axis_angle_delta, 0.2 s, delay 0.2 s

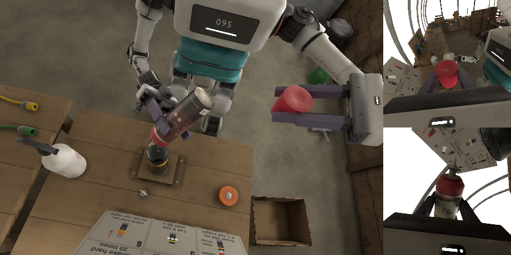R 506 -67 353, 77 52 36, -19 73 -65, 65. L 457 134 504, -8 -90 -42, -100 9 0, 53. Base. Camera 712 -51 845, -42 4 -91, -18 97 13

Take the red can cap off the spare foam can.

right position: 0.7 -1.9 0.3; rotation: 0.86 0.51 0.06 16.8; gripper: 5.5
left position: 0.0 0.0 0.0; rotation: 0.18 -0.95 0.25 0.1; gripper: 4.3
base: 0.0 0.0 0.0
